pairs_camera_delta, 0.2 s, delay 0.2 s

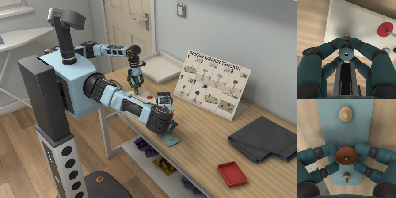R 85 181 1559, 5 83 56, 87 -31 39, 24, tips 19 -20 109, 19 20 109, -19 20 109, -19 -20 109. L -76 -83 1766, 4 83 55, 73 35 -59, 7, tips 19 11 131, 19 -12 131, -19 -11 131, -19 11 131. Base. Camera 1032, -5 -83 -56

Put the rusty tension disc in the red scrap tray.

R: position x=+0 y=+0 z=+0 grip=-16 thumb thumb_x=+0 thumb_y=+7 thumb_z=+0 index index_x=+0 index_y=-8 index_z=+0 middle middle_x=+0 middle_y=-7 middle_z=+0 ring ring_x=+0 ring_y=+8 ring_z=+0 | L: position x=+0 y=+0 z=+0 rotation rx=+1.5 ry=+26.7 rz=+17.7 grip=-7 thumb thumb_x=+0 thumb_y=-7 thumb_z=-1 index index_x=+0 index_y=+7 index_z=-1 middle middle_x=+0 middle_y=+7 middle_z=-2 ring ring_x=+0 ring_y=-7 ring_z=-2 | base forward=+0 left=+0 turn_left=+0.0
